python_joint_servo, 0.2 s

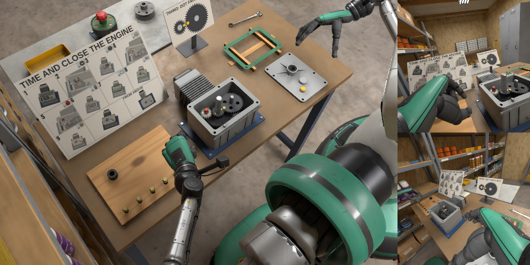R joints 0 38 23 103 93 -95 -4, 369 -306 1129, -30 64 -71, 91 42 0, 96, tips 15 -12 123, 21 106 124, 4 106 125, -13 107 122, -28 104 102. L joints -15 84 -27 131 -36 -22 132, 388 195 1049, 34 -51 -79, -92 -1 -39, 10, tips 15 -29 125, 15 -65 126, 6 -43 74, -10 -40 66, -21 -39 59. Torso joints 438. Base. Camera 5 471 1926, 39 -32 -87, -63 -78 0
right.servo_j([0.005, 0.663, 0.407, 1.798, 1.617, -1.660, -0.074])
right.gripper.move(0.096)
right.move_thumb(0.015, -0.012, 0.123)
right.move_index(0.021, 0.106, 0.124)
right.move_middle(0.004, 0.106, 0.125)
right.move_ring(-0.013, 0.107, 0.122)
right.move_little(-0.028, 0.104, 0.102)
left.servo_j([-0.261, 1.463, -0.467, 2.284, -0.625, -0.378, 2.303])
left.gripper.move(0.010)
left.move_thumb(0.015, -0.029, 0.125)
left.move_index(0.015, -0.065, 0.126)
left.move_middle(0.006, -0.043, 0.074)
left.move_ring(-0.010, -0.040, 0.066)
left.move_little(-0.021, -0.039, 0.059)
torso.move(0.438)
base.move(0.000, 0.000, 0.000)

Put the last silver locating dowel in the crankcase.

left.servo_j([-0.133, 1.476, -0.585, 2.185, -0.304, -0.280, 2.065])
left.move_little(-0.021, -0.039, 0.058)
